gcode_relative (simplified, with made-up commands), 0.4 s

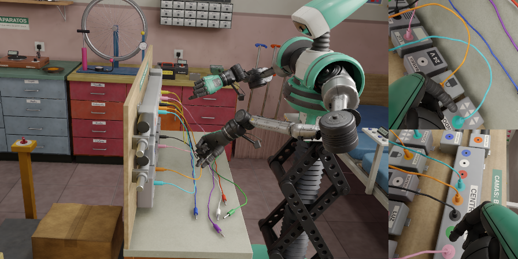R 478 -106 1130, 80 -27 -53, 39 91 13, 16, tips 15 25 125, 15 69 125, 7 43 74, -10 40 66, -22 39 59. L 454 254 992, 59 49 -64, -34 87 36, 16, tips 15 -25 124, 15 -69 125, 6 -44 74, -10 -41 65, -21 -39 59. Base. Camera 561 1454 1590, -6 -93 -36, -100 4 6

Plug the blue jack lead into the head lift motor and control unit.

T1 G91 G1 X-27.4 Y-62.4 Z-58.2 A1.9 B3.2 C-14.1 S16.1
T2 G91 G1 X-9.4 Y5.2 Z-10.7 A-3.9 B-3.0 C13.8 S15.9
T2 M100 (ring) 0.0 1.0 0.8
